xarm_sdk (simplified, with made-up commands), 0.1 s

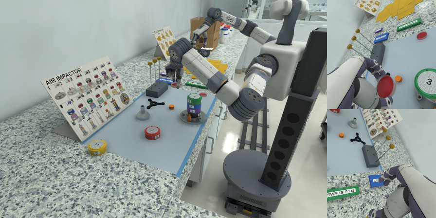R 540 51 263, 0 -1 -100, 41 91 -1, 63, tips 15 8 124, 24 86 125, 6 86 125, -10 40 66, -22 39 59. L 338 515 193, 6 -4 -100, -77 63 -7, 48, tips 15 -16 124, 24 -78 125, 6 -79 126, -10 -43 56, -22 -41 51. Base. Camera -247 1220 567, 60 -63 -49, -72 -69 0
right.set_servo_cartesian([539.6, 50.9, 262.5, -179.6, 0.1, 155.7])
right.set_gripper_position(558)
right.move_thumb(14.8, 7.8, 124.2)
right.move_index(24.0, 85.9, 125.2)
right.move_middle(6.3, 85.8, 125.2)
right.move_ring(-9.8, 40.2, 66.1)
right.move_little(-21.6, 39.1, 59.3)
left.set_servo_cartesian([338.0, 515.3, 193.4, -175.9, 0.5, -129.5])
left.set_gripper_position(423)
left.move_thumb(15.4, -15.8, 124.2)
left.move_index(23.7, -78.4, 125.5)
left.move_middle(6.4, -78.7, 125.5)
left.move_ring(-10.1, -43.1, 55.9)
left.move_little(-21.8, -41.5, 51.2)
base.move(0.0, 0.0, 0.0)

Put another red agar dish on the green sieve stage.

right.set_servo_cartesian([539.5, 50.8, 262.4, -179.6, 0.1, 155.7])
right.set_gripper_position(562)
right.move_thumb(14.8, 7.9, 124.2)
right.move_index(23.9, 86.0, 125.2)
right.move_ring(-9.8, 40.3, 65.7)
right.move_little(-21.7, 39.2, 58.7)
left.set_servo_cartesian([297.0, 485.8, 194.7, -175.9, 0.1, -132.2])
left.set_gripper_position(294)
left.move_thumb(16.3, -33.9, 121.2)
left.move_index(22.7, -69.3, 124.4)
left.move_middle(6.4, -69.5, 123.0)
left.move_ring(-10.4, -42.6, 56.0)
left.move_little(-21.2, -41.0, 51.6)
